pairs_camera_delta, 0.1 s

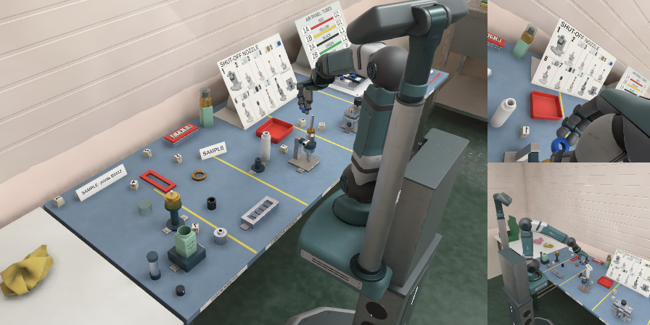R 212 -187 1569, -1 80 60, -22 -59 78, 16, tips 15 31 125, 24 62 125, 7 63 125. Base. Camera 1058, 0 -80 -60

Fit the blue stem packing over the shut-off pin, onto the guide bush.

position x=+30 y=-2 z=+23 rotation rx=+0.5 ry=+3.5 rz=+2.0 grip=-15 thumb thumb_x=+1 thumb_y=+12 thumb_z=-3 index index_x=-1 index_y=-6 index_z=-2 middle middle_x=+0 middle_y=-5 middle_z=-2 | base forward=+0 left=+0 turn_left=+0.0
